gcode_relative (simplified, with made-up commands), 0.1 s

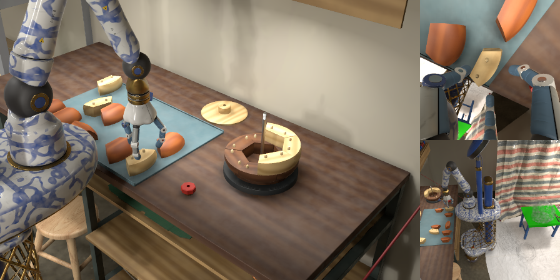R 332 -98 90, 0 0 -100, 4 -100 0, 76, tips 0 -46 147, 40 23 147, -39 23 147. Base. Camera -466 -1073 918, 63 56 -54, 67 -74 1

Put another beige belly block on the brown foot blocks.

G4 P0
